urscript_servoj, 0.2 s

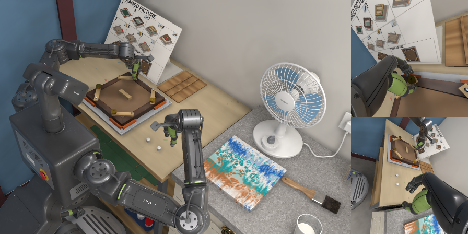R joints 101 76 -61 122 119 -84 -6, 332 -238 196, 0 -1 -100, 49 87 0, 31, tips 15 24 124, 23 70 125, 6 70 125, -10 41 66, -21 39 59. L joints 96 41 -89 91 58 -92 85, 587 244 65, 0 -1 -100, -81 -59 0, 28, tips 15 -25 125, 24 -69 125, 7 -68 125, -10 -40 66, -22 -39 59. Torso joints 269. Base. Camera -357 -825 1191, 55 46 -70, 70 -71 8
servoj([1.7618, 1.3248, -1.0707, 2.1213, 2.0855, -1.4728, -0.1055]) # right
rq_move(173) # right
set_thumb([0.015, 0.024, 0.124]) # right
set_index([0.023, 0.070, 0.125]) # right
set_middle([0.006, 0.070, 0.125]) # right
set_ring([-0.010, 0.041, 0.066]) # right
set_little([-0.021, 0.039, 0.059]) # right
servoj([1.6776, 0.7088, -1.5533, 1.5929, 1.0120, -1.5989, 1.4880]) # left
rq_move(180) # left
set_thumb([0.015, -0.025, 0.125]) # left
set_index([0.024, -0.069, 0.125]) # left
set_middle([0.007, -0.068, 0.125]) # left
set_ring([-0.010, -0.040, 0.066]) # left
set_little([-0.022, -0.039, 0.059]) # left
set_torso([0.269])
set_base([0.000, 0.000, 0.0000])

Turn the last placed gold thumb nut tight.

servoj([1.7639, 1.3235, -1.0691, 2.1193, 2.0873, -1.4748, -0.1045]) # right
set_index([0.024, 0.070, 0.125]) # right
set_middle([0.006, 0.070, 0.126]) # right
set_little([-0.022, 0.039, 0.059]) # right
servoj([1.7128, 0.5326, -1.6203, 1.3863, 1.0794, -1.8561, 1.8963]) # left
set_ring([-0.010, -0.041, 0.066]) # left
set_base([0.000, 0.000, 0.0001])
